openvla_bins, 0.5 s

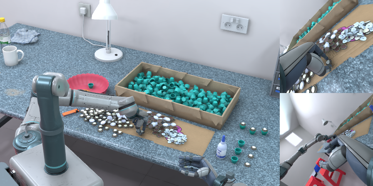R 156 264 1554, -100 -9 -2, 4 -61 79, 40, tips 15 19 123, 21 78 124, 4 71 121, -12 68 118, -25 65 108. L 9 170 1916, 0 85 53, -48 47 -74, 5, tips 15 -31 122, 15 -66 123, 6 -35 82, -8 -31 75, -18 -31 67. Camera 1186, 2 -84 -53

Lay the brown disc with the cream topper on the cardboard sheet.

133 131 123 128 128 128 163 129 129 127 128 129 129 128 132 129 128 129 128 127 133 127 128 122 124 128 128 128 54 129 135 128 128 124 128 128 127 131 128 129 129 127 128 129
